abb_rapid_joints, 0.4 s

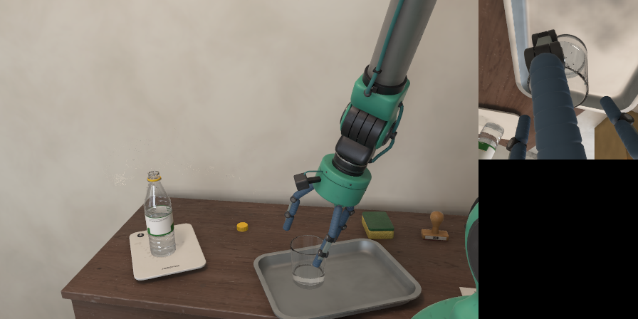R joints 67 -18 60 109 47 22 -3, 294 -412 104, 33 -10 -94, -90 26 -35, 112. Torso joints 143. Camera 237 416 614, 23 -91 -36, -97 -23 -5
MoveAbsJ [66.7,-18.3,60.5,109.1,46.6,21.6,-3.1], vmax, fine, tool0;
g_MoveTo 111.8;
Set_torso [143.0];

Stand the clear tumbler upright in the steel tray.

MoveAbsJ [67.5,-19.4,51.4,114.6,38.8,25.4,4.5], vmax, fine, tool0;
g_MoveTo 125.0;
